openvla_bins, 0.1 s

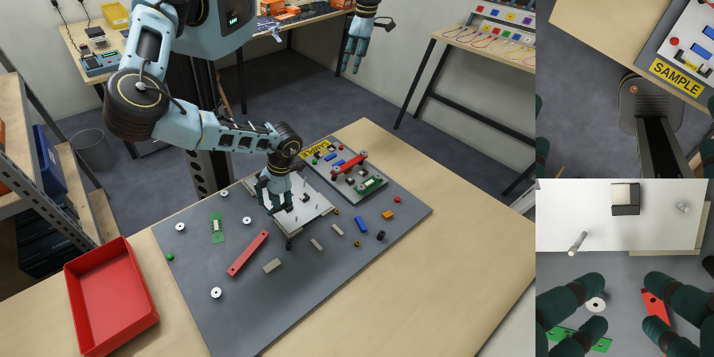R 10 73 757, -12 72 68, 57 62 -55, 26, tips 18 -21 131, 19 21 131, -19 21 131, -19 -21 131. L 286 -391 881, 1 66 75, -42 68 -60, 112, tips 19 66 131, 19 -66 131, -19 -66 131, -19 66 131. Base. Camera 716, -1 -66 -75

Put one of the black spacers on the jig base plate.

134 143 118 130 130 126 62 128 128 128 128 128 128 128 128 128 128 128 128 128 128 128 128 128 128 255 128 128 128 128 128 128 128 128 128 128 128 128 128 128 128
